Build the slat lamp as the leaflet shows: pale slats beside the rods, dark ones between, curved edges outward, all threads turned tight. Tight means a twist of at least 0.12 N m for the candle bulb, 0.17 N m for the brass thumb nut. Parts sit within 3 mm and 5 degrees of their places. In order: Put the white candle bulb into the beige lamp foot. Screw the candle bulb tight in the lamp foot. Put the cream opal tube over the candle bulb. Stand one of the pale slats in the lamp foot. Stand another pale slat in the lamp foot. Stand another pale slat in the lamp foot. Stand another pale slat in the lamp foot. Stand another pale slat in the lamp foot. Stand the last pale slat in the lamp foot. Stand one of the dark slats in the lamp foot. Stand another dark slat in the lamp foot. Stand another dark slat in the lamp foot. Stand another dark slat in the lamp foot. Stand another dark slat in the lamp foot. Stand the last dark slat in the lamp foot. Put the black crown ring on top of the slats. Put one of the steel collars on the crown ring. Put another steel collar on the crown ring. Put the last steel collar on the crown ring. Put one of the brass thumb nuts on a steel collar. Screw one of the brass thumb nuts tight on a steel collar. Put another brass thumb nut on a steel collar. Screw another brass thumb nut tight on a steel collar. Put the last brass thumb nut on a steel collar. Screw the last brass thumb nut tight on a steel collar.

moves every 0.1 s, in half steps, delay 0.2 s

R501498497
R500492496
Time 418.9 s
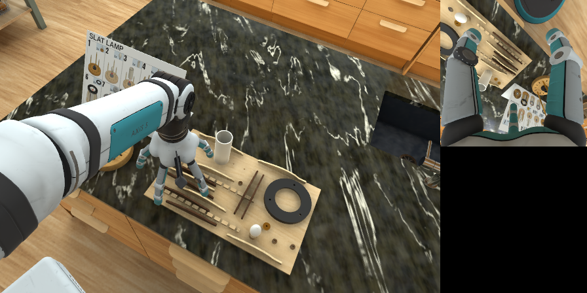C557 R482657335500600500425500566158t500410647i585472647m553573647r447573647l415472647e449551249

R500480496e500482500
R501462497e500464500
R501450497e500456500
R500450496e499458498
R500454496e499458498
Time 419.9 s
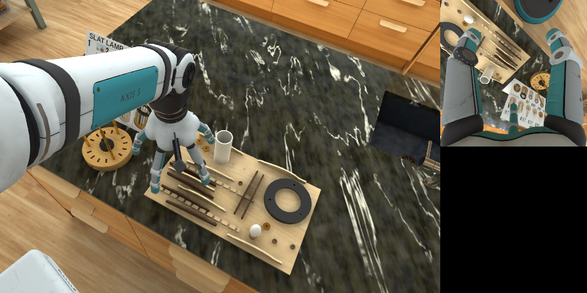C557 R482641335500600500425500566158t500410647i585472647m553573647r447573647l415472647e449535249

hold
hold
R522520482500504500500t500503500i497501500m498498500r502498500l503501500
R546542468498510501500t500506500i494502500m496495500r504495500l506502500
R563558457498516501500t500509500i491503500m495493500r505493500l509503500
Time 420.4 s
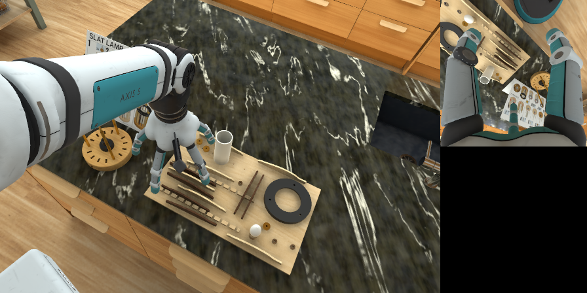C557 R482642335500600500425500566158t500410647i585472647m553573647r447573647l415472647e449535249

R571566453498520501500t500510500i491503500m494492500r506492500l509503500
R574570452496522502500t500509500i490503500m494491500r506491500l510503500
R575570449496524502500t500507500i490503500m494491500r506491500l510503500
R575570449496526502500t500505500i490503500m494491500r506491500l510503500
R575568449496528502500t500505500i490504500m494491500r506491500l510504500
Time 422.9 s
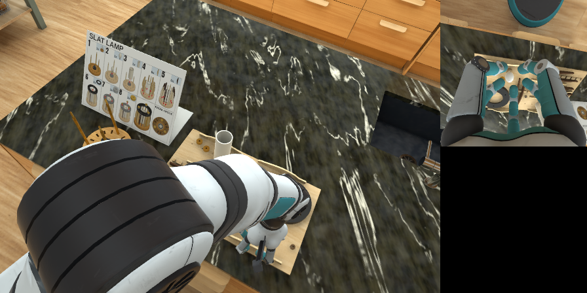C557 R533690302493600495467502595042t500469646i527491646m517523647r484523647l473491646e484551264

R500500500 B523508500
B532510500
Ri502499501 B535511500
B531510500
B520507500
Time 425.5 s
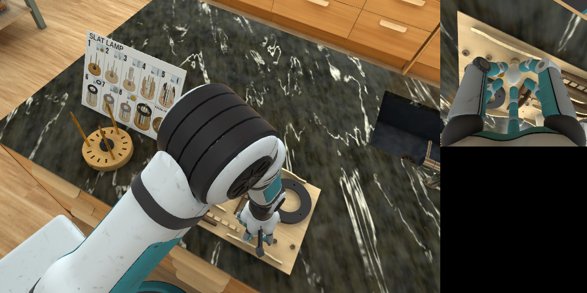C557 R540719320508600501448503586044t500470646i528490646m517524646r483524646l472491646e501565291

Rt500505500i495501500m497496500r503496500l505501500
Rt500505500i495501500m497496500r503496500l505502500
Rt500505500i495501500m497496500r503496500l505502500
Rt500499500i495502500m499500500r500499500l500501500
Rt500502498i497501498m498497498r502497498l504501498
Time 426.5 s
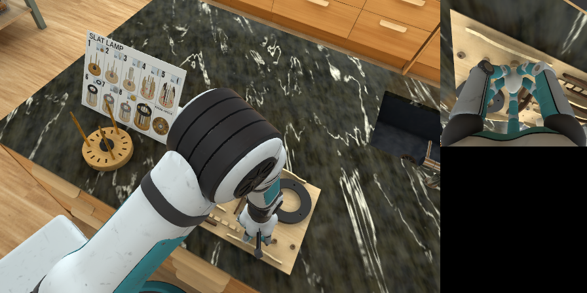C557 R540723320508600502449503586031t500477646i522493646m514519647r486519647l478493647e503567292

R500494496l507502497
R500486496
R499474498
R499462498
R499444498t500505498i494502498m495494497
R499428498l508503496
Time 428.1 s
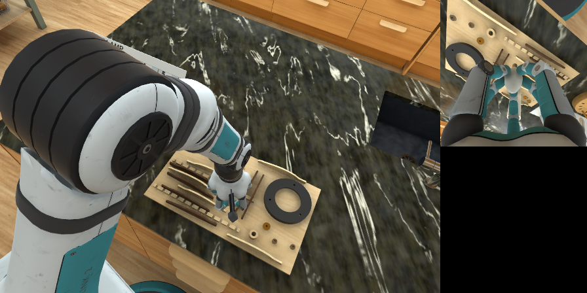C557 R511691337508600503434504575030t500477646i522493646m514519647r486519646l478493647e473545286

R395480559501474502500
R395480557501474502500
R395480557501472502500
R395482559501472502500
R395482559501472502500
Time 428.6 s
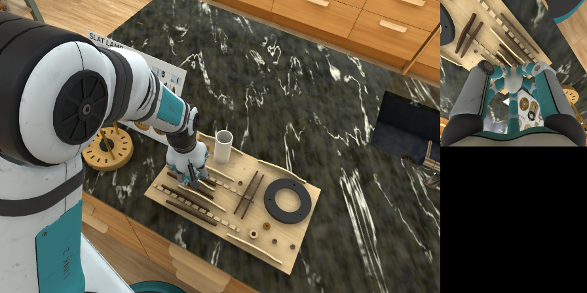C557 R483686353508600505418504557030t500477646i522493646m514519647r486519646l478493647e460544289

R395480559501472502500
R395478557501472502500
R396480557501472502500
R396480557501472502500
R395480559501474502500
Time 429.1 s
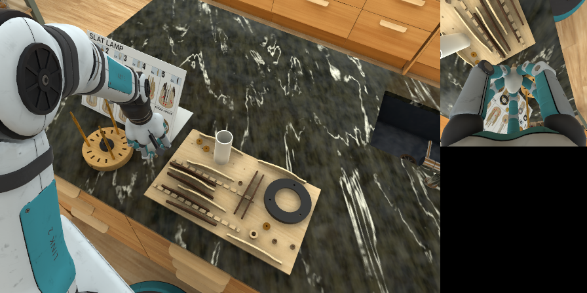C557 R454681370506600506406504533030t500477646i522493646m514519647r486519646l478493647e449547295

R395480559501476502500
R396480557501476502500
R396480557501478502500
R398488556501480502500t500506498i492502497r506493496
R415522545501482502500
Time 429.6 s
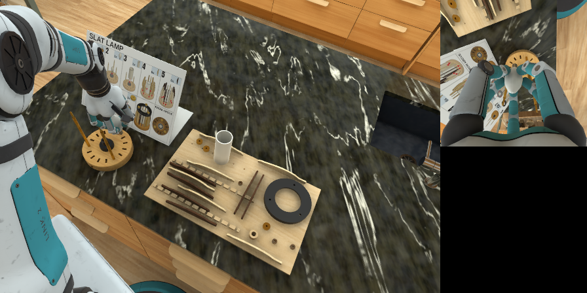C557 R426676387504600507401503510030t500477646i522493646m514519647r486519646l478493647e438553303

R438560533501484502500
R468584516501488502500
R490590503501492502500
R501580497
R503566496
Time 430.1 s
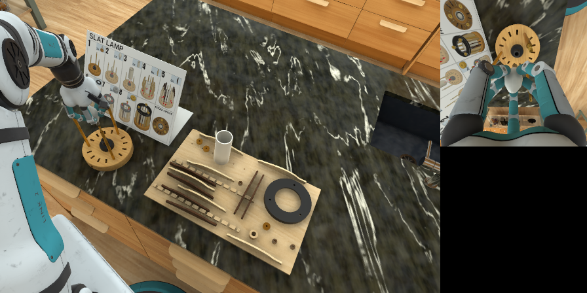C557 R409689397503600507400503496030t500477647i522493647m514518647r486519646l478493647e430566314

R502550495
R502536495
R501518497
hold
R501498497502500499500
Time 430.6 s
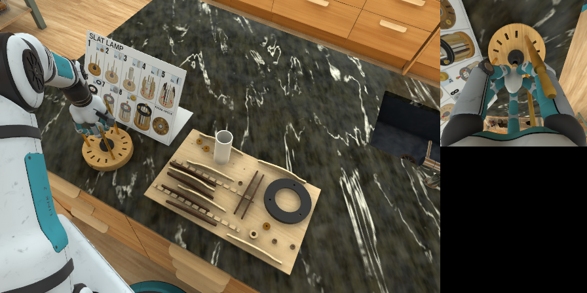C557 R409703397502600507400502495030t500477647i522493647m514518647r486519646l478493647e429572319

hold
hold
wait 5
R500496496
hold
hold
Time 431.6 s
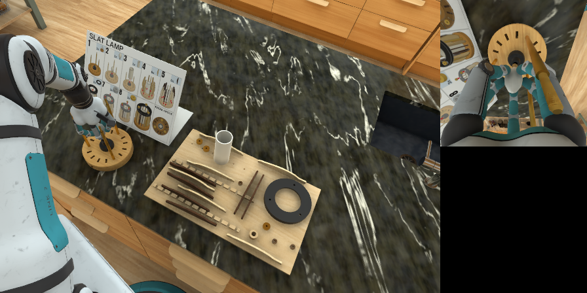C557 R409704397502600508400503495030t500477647i522493647m514518647r486519646l478493647e429573319

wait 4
R496502497
R495506498
R496506500
R499506498
R500508496
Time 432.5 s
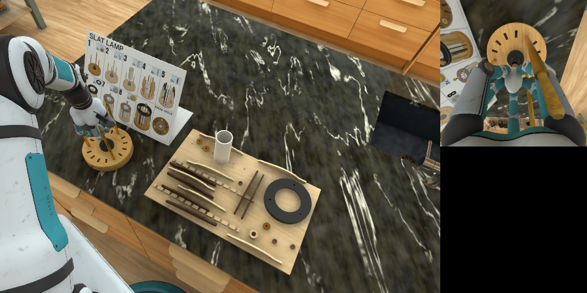C557 R408706397502600508400503495030t500477647i522493647m514518647r486519646l478493647e428574319

R500508496
R501506497
R501504497
hold
hold
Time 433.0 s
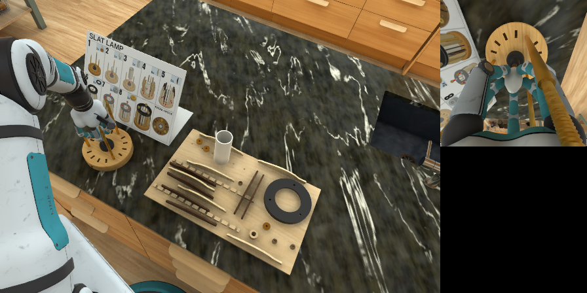C557 R409708397503600508400503495030t500477647i522493647m514518647r486519646l478493647e428575320

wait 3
R501502497
R501504497i491503495m493492495r505493496
R500504496
Rt500505498i493502497m495494496r504494497l507503497
Rt500502499i498501499m499499499r501499499l502502499
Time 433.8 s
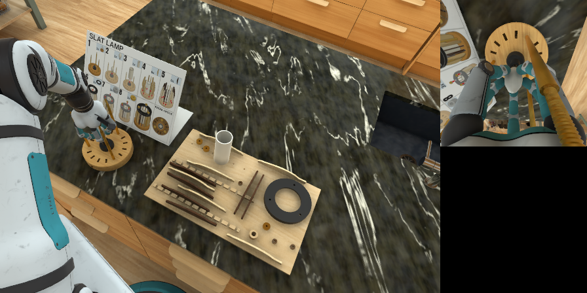C557 R409709397503600508400503495030t500477647i521493646m514518647r486519646l478493647e428576321

Rt500501500i500500501m501501501r500501501l500501500
Rt500500499i501500500l499500499
Rt500500499m501501500r499501500
Rt500500499i501500499m501501499r499501499l499500499
Rt500498500i503500500m502503500r498503500l497500500
hold
Rt500498499r499502500
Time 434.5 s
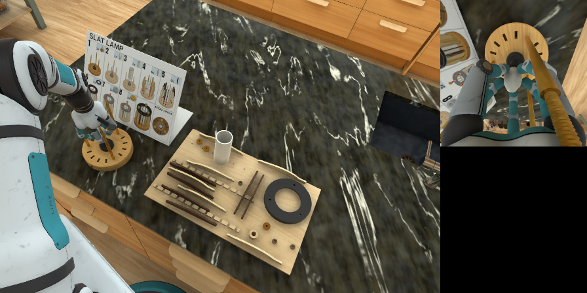C557 R409709397502600508400503495035t500474647i524491647m515520646r485520646l475491646e428576321

hold
R501494497t500500499
R501480497t500501500
R501464497i498501500m498498500r501499501l502501500
R501452497t500504501i494502500m496495500r503496501l505502500
R501452497t500507500i491503499m494493499r505494500l508503500
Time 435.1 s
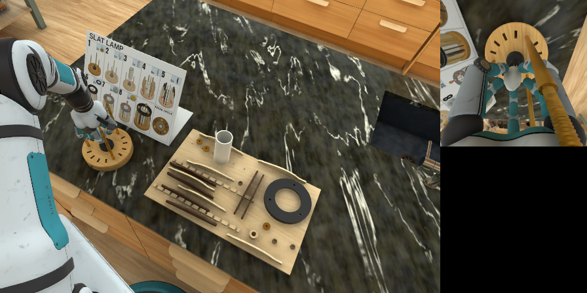C557 R408708397502600508400503495039t500472646i526491647m516522647r484522646l473491647e428575320

R501468497496500502500t500510500i489504499m493491499r506491499l510503500
R503488496495500503500t500511500i494502500m496495500r504495500l510503500
R503498496492500502500t500505500i495502500m497496500r503495500l506502500
R503498496492500502500t500505500i497501500m498497500r503496500l505501500
R503498496492500502500t500503499i495502498m497495498r503495498l505502498
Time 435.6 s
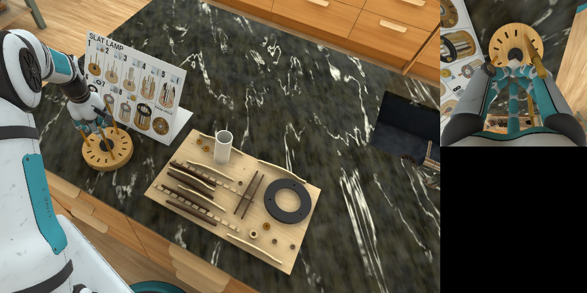C557 R409699397501600506400501495018t500484647i516495647m510513647r490514647l484495647e430571318

R503498496492494502500t500501500i498500500m499499500r501498500l502501500
R503498496496456502500t500501500i499500500r501499500
R501498497498418501500
R501496497500398500500
R500498496500394500500
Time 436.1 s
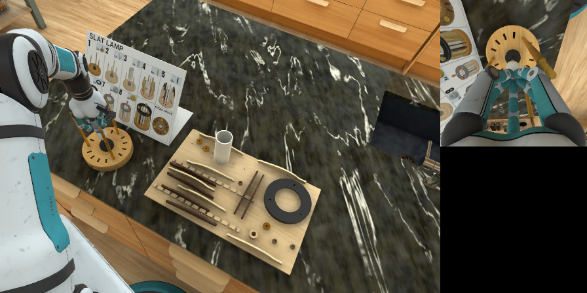C557 R409699396500600500404499473011t500487647i513496647m508511647r492511647l488496647e430573319

R500498496500394500500
R501498497500394500500
R501496497500394500500
R501498497501402502500
R500504496501438502500
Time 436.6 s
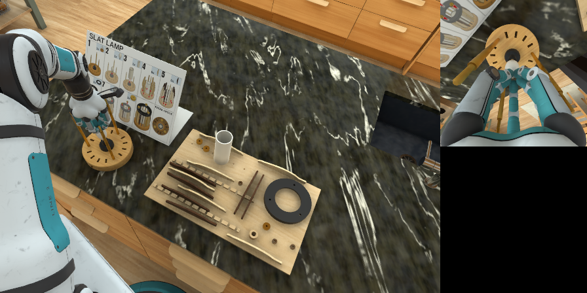C557 R409699396500600499459499409011t500487647i513496647m508511647r492511647l488496647e430573319

R500510496
R499512498
R499510498l500500499
hold
Rt500498501l500498500
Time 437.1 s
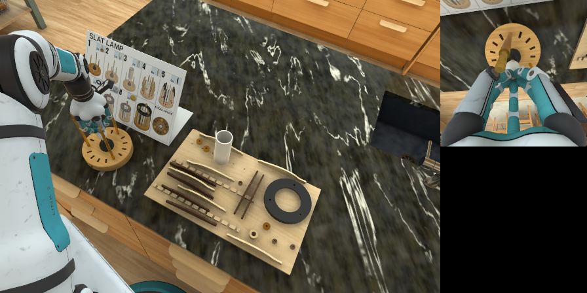C557 R409701397500600500505500400010t500488646i513496647m508511647r492511647l488497647e430574320

hold
hold
R502506495499544498500
R502506495499588498500t500498501
R502506495500606500500t500497502
R502506495500610500500m500499500l500498500
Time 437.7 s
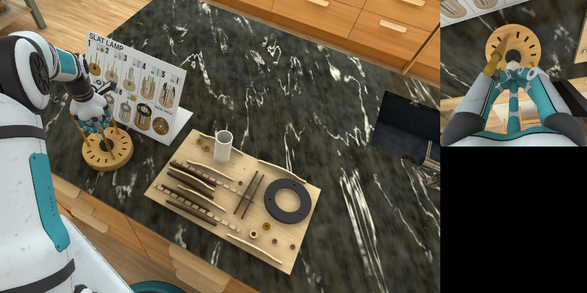C557 R409701397500600500484500401010t500488646i512496647m508511647r492511647l487496647e430574320

R504506494498610501500
R501506493498610501500l501498500
R502504495500610500500m499500500
R502504495500608500500t500501499r500498499
R502504495500608500500i500502500
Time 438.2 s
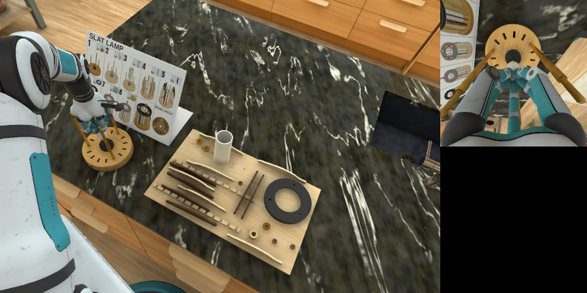C557 R409702397500600500405500469012t500485648i512495647m508510647r493511647l486496647e430574320

R502504495500610500500t500502498l503499499
R502504495500610500500t500502499m499500499
R502504495498608501500t500502499
R502504495498608501500t500502499m498500499r499497499
R502504495500610500500t500503499l504499499
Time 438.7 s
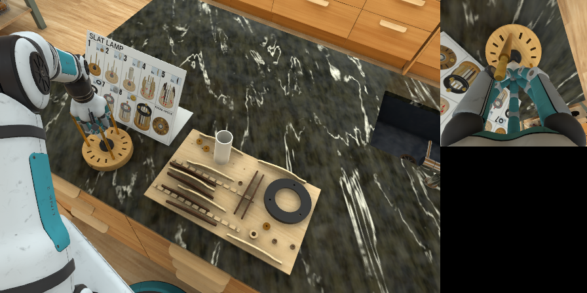C557 R409702397499600501422499562012t500486647i513496647m508511647r493512647l486496647e430574320

R501504493499610498500
R501504493500610500500r499496499
R502504495500610500500i499501500m498499500
R504504494498608501500l504499498
R502504495498608501500m498498499r500496499
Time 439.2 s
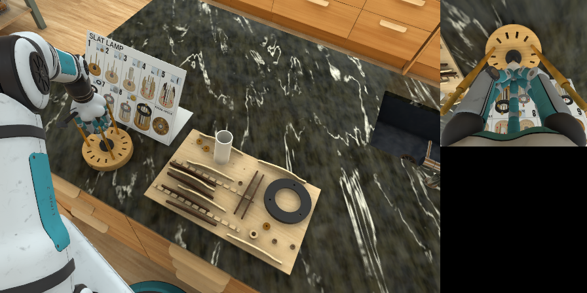C557 R409702397500600501511499599012t500487647i513496647m508511647r492512647l487496647e430574320

R501504493500610500500t500503499r500496499
R501504493500610500500
R501504493500608500500i498501499m497498499
R502504495500608500500r501496499
R501504493500610500500l504500498
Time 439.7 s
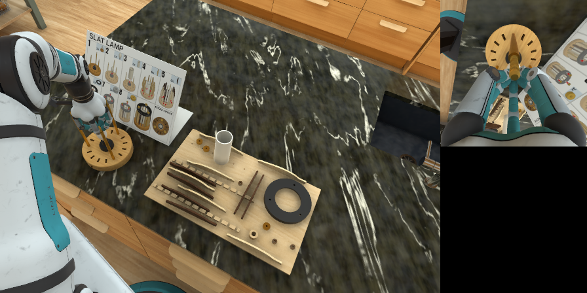C557 R409702397500600501589500546011t500487647i513496647m509511647r492511647l487495647e430574320

R501504493500610500500t500503498m497498498r501496498
R501504493498610501500
R501504493498610501500i498502498m496498498
R501504493500608500500
R501504493499608498500
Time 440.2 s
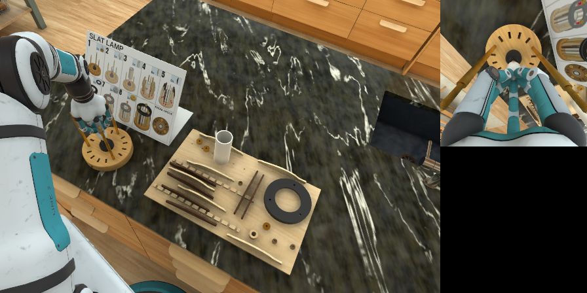C557 R409702397500600500586500449011t500486647i513496647m509511647r492510647l488495647e430574320

R501504493499582498500i497502498
R501504493500540500500l504501498
Rt500504498
Rm495499498
Rm496499498l503501499
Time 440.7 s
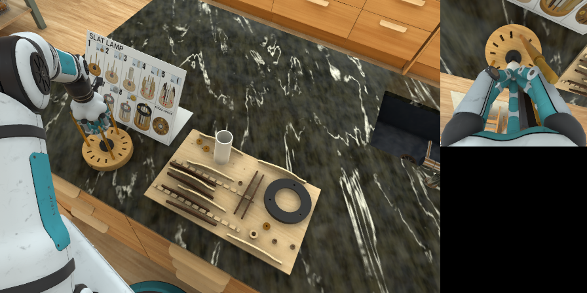C557 R409702397500600500546500411011t500486647i513495646m508510647r492510647l488495647e430574320

R501496493t500501498i499502499m497501498r499499499l501501499
R501486493i500502499
R502484495m499501499r499500499l500501499
Rt500499500i501500500m502501501r500502500l498500500
R501496497500472500500t500498501i502498501m503501501
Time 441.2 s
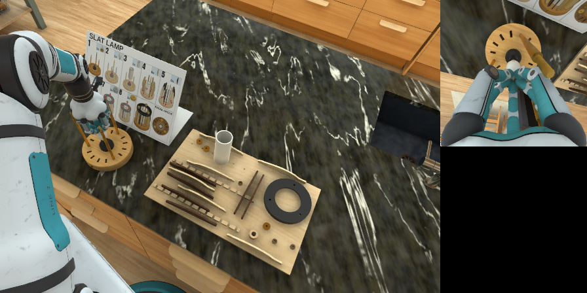C557 R409700396500600500546500411010t500487645i513497646m506511645r491510646l488496646e430573319

R501498497500430500500r500502501
R501496497500402500500m502501501
R501496497500394500500
R500498496500394500500l499500500
R500498496500394500500
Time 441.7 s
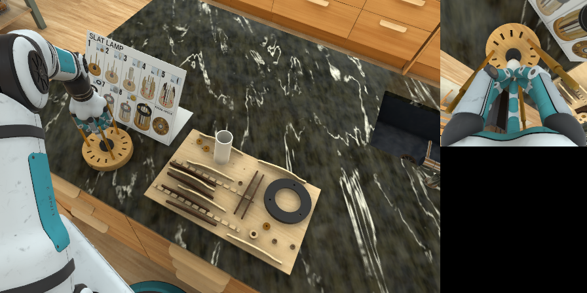C557 R409700396500600500590500456014t500485646i514495646m509512646r491512647l486495646e430573319

R501498497500392500500
R501498497500392500500
R501498497500394500500t500502500i498501500m499498500r501498500l502500500
R501498497500394500500t500502499i497501498m498497498r502497498l503501498
R500498496500392500500t500501500i499500500m499499500r501499500l501500500
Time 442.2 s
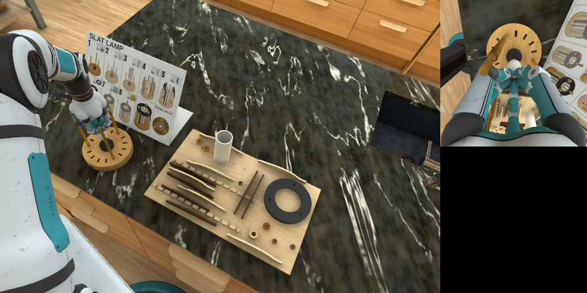C557 R409700396500600501586499551014t500485646i514495647m509512647r491512647l485495646e430573319

R500498496500392500500t500501499i497501498m498497498r502497498l503501498
R500496496500394500500t500506497i491503495m494492495r506492495l508503496
R501498497500394500500t500510494i485505490m490487490r510487490l515505491
R501498497500394500500t500498502i502499502m501501502r499501502l498499502
R501498497499394498500t500498501i502500501m501501501r499501501l498500501
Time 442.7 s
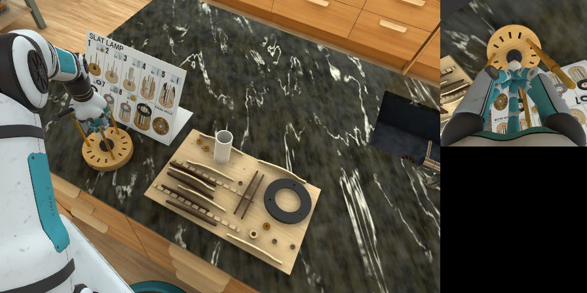C557 R409700396500600501504499600005t500489644i510497644m506508644r494508644l490496644e430573319

R498496496499392498500t500499500i500501500m499499499r501499499l500501500
R498498496500392500500t500500501i501500501m500501501r499501501l499500501
R501498497500394500500t500500501r499501501
R503498496500394500500
R501498497500392500500
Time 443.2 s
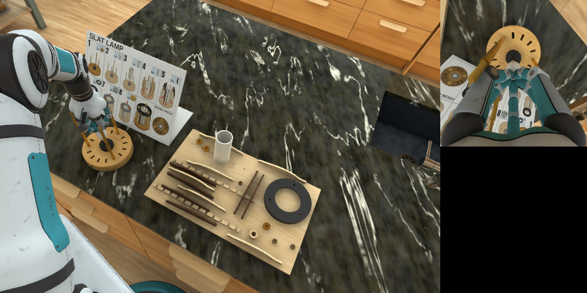C557 R409700396500600500418500557010t500487647i512496646m508511647r492510647l487496646e430573319

R499498498500392500500
R499496498500394500500
R500496496500394500500
R500498496500392500500
R501498497500392500500
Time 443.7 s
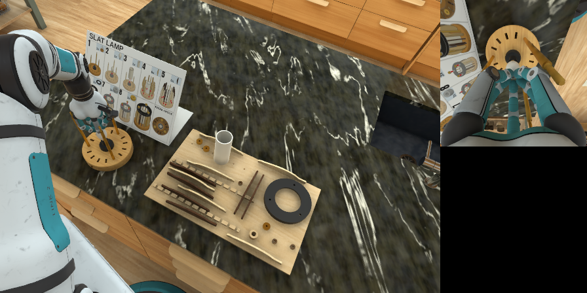C557 R409700396500600500404500472010t500487647i513496647m508511647r492510647l487496647e430573319

R501498497500394500500
R501498497500394500500
R500498496500394500500
R500498496500406500500
R501504497500446500500
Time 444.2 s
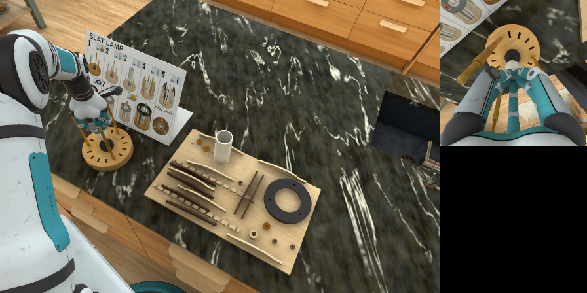C557 R409700396500600499481499402010t500487647i513496647m508511647r492510647l487496647e430573319

R501508497500482500500
R501510497
R500510496
Rl501500500
Rm500500499
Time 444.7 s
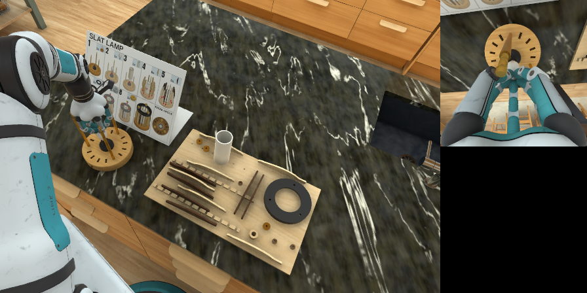C557 R409702397500600500506500400010t500488646i513496647m508511647r492510647l487496646e430574320

Rt500499501
Ri499500500
R502506495500514500500t500498501
R502506495500554500500r500500499
R502508495498590501500
R502508495498606501500t500498501i499500500
R501506493500610500500
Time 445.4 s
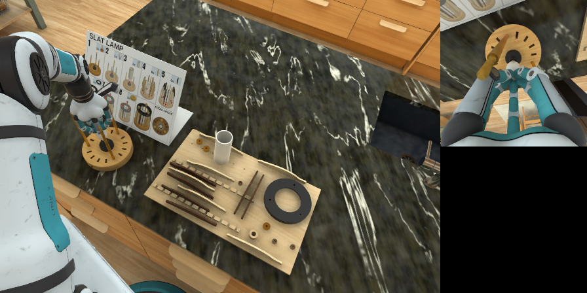C557 R409702397500600500480500402010t500488646i513496647m508511646r492511647l487497647e430574320

R501506493500610500500t500498501
R501506493498608501500m500499500l501498500
R502506495498608501500i499501499
R502506495499610498500i500501499r500499500
R501506493499610498500t500501500m499500500
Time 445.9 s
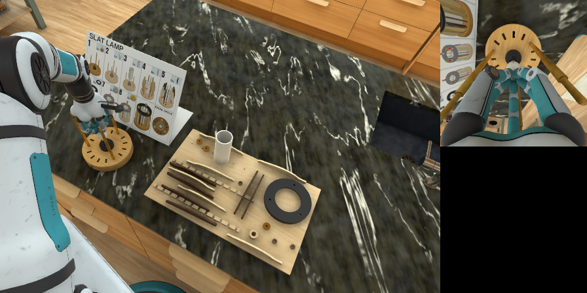C557 R409702397499600500404499472012t500486647i512495647m508511646r492511646l487497647e430574320

R501506493498608501500
R504504494498608501500i500502500r500498500l502497500
R504504494500610500500
R501506493500610500500t500501499m499499500l503497499
R501506493500610500500t500501499
